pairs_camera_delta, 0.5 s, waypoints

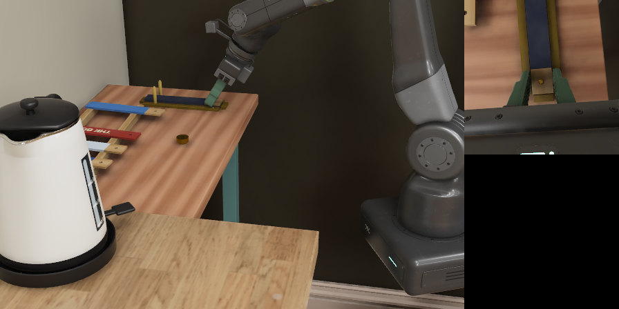R -45 -135 1643, -49 73 48, 23 -43 87, 31. Camera 620, -2 -90 -44

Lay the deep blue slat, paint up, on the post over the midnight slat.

position x=-1 y=-13 z=-7 rotation rx=+0.1 ry=+0.0 rz=+0.1 grip=+14
